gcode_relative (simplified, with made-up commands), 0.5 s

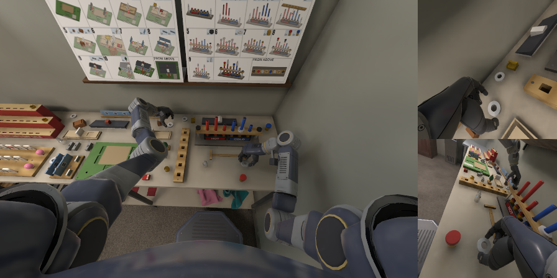R 408 -173 44, -19 9 -98, 44 90 0, 20, tips 16 21 124, 15 68 125, 6 44 71, -10 40 63, -21 39 57. L 672 270 38, -4 -9 -99, -92 38 0, 38, tips 15 -11 124, 15 -83 125, 6 -44 74, -10 -40 66, -21 -39 60. Base. Camera 105 2 700, 56 2 -83, 3 -100 0

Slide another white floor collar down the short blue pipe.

T1 G91 G1 X61.9 Y-26.9 Z79.1 A-0.1 B0.0 C-18.6 S6.0
T1 M100 (thumb) -0.9 -3.6 0.9
T1 M100 (index) -1.0 3.6 0.9
T1 M100 (middle) 0.1 0.1 -2.8
T1 M100 (ring) 0.1 -0.1 -2.7
T1 M100 (little) -0.2 1.1 -2.2
T2 G91 G1 X0.0 Y0.0 Z0.0 A0.0 B0.0 C0.0 S37.8
